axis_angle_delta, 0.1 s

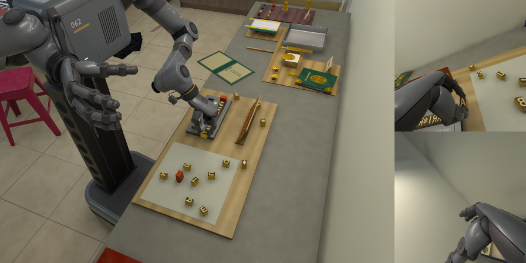R 515 -279 522, 89 43 -12, 44 -90 4, 96, tips 17 -13 122, 29 106 123, 6 107 125, -18 107 121. L 471 55 81, 4 -21 -98, -91 -41 5, 9, tips 17 -27 123, 25 -63 125, 6 -44 70, -13 -40 62. Camera 864 -556 849, -39 56 -73, 85 53 -5

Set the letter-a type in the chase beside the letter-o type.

right position: 0.0 0.0 0.0
left position: -2.1 2.6 1.4; rotation: 0.39 0.92 0.01 0.1; gripper: 0.0; thumb: 0.1 -0.4 -0.1; index: 0.0 0.5 -0.2; middle: 0.0 0.0 -0.2; ring: 0.0 -0.1 -0.2
